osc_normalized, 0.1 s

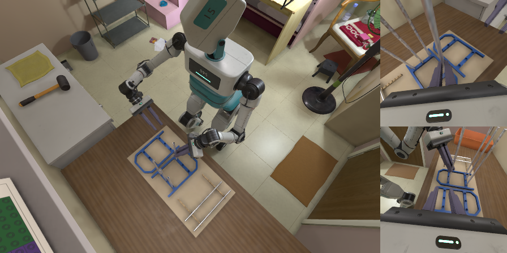R 463 -51 173, 3 81 -59, 100 -4 1, 34. L 502 128 124, 55 -44 -71, -63 -78 0, 9. Base. Camera 697 390 1162, -32 -28 -91, -67 75 1

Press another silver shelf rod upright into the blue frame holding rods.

[0.000, 0.000, 0.000, 0.000, 0.000, 0.000, 0.47, 0.000, 0.000, 0.000, 0.000, 0.000, 0.000, 1.00, 0.000, 0.000, 0.000]
